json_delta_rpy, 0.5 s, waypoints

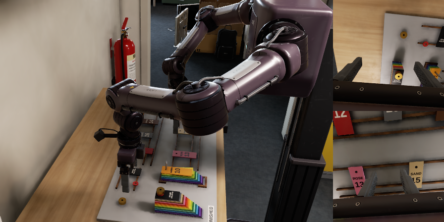R 371 -187 832, 0 0 -100, 2 -100 0, 48. L 466 266 935, 0 0 -100, 2 -100 0, 110. Base. Camera 262 1047 1632, 11 -86 -50, -99 -14 3

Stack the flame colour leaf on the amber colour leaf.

{"right": {"position": {"x": -7.5, "y": -186.6, "z": -31.5}, "rotation": {"roll": -0.1, "pitch": 0.1, "yaw": 0.0}}, "left": {"position": {"x": -0.2, "y": -0.4, "z": -0.2}}, "base": {"forward": 0.0, "left": -0.1, "turn_left": 0.0}}
